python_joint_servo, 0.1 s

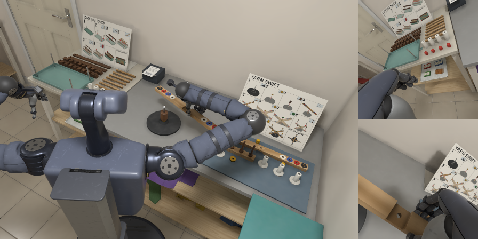R joints -42 116 54 127 74 -92 102, 462 -330 195, 1 1 -100, 71 -71 0, 30, tips 16 24 124, 21 68 126, 4 69 125, -12 68 122, -27 64 109. L joints 81 98 -50 132 90 -82 37, 380 372 242, 0 0 -100, -100 0 0, 96, tips 15 12 123, 21 -106 124, 4 -106 125, -13 -107 122, -28 -104 102. Torso joints 619. Base. Camera -444 -218 1009, 72 -4 -69, 1 -100 7
right.servo_j([-0.738, 2.024, 0.941, 2.221, 1.285, -1.605, 1.785])
right.gripper.move(0.030)
right.move_thumb(0.016, 0.024, 0.124)
right.move_index(0.021, 0.068, 0.126)
right.move_middle(0.004, 0.069, 0.125)
right.move_ring(-0.012, 0.068, 0.122)
right.move_little(-0.027, 0.064, 0.109)
left.servo_j([1.422, 1.706, -0.881, 2.311, 1.573, -1.432, 0.641])
left.gripper.move(0.096)
left.move_thumb(0.015, 0.012, 0.123)
left.move_index(0.021, -0.106, 0.124)
left.move_middle(0.004, -0.106, 0.125)
left.move_ring(-0.013, -0.107, 0.122)
left.move_little(-0.028, -0.104, 0.102)
torso.move(0.619)
base.move(0.000, 0.000, 0.000)

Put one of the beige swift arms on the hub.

right.servo_j([-0.815, 2.225, 0.998, 2.119, 1.352, -1.586, 1.918])
right.gripper.move(0.015)
right.move_thumb(0.017, 0.058, 0.111)
right.move_index(0.020, 0.049, 0.119)
right.move_middle(0.005, 0.059, 0.122)
right.move_ring(-0.013, 0.063, 0.120)
left.servo_j([1.420, 1.709, -0.885, 2.313, 1.572, -1.427, 0.640])
torso.move(0.620)
